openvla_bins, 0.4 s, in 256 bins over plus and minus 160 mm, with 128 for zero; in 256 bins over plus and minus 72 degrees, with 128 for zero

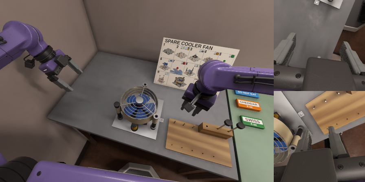R 219 77 518, -1 58 81, 82 47 -33, 38. L -274 -50 538, 37 58 72, -12 80 -58, 94. Base. Head 8 54. Camera 679, 0 -59 -81

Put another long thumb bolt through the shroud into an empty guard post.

204 141 125 128 118 114 104 128 128 128 128 128 128 255 128 128 128 128 128
